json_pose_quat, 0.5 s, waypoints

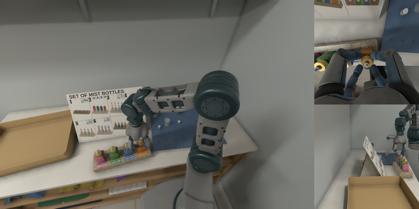R 370 175 119, 0 0 -100, -71 -71 1, 37, tips 0 -28 157, 28 0 158, 0 28 157, -29 0 157. Base. Camera 21 148 717, 71 -13 -70, -18 -98 0
{"arm": {"position": [0.370, 0.175, 0.119], "rotation": [0.003, 0.924, -0.383, -0.001], "gripper": 0.037, "thumb": [0.000, -0.028, 0.157], "index": [0.028, 0.000, 0.158], "middle": [0.000, 0.028, 0.157], "ring": [-0.029, 0.000, 0.157]}, "base": [0.000, 0.000, 0.000]}

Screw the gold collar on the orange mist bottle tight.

{"arm": {"rotation": [0.003, 0.922, -0.386, -0.001], "gripper": 0.024, "thumb": [0.000, -0.021, 0.157], "index": [0.020, 0.000, 0.158], "middle": [0.000, 0.021, 0.157], "ring": [-0.021, 0.000, 0.157]}}
